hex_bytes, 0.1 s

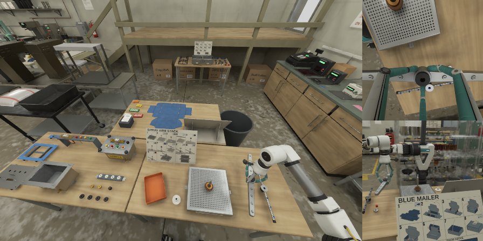R 432 812 309, -1 100 0, 77 1 63, 40, tips 0 -21 198, 17 11 199, -33 20 199. Base. Camera 981, 0 68 73, 100 1 0

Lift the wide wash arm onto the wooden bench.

7F17FF8FD8007FA777DAC8007F47FE800800800800800800800800800
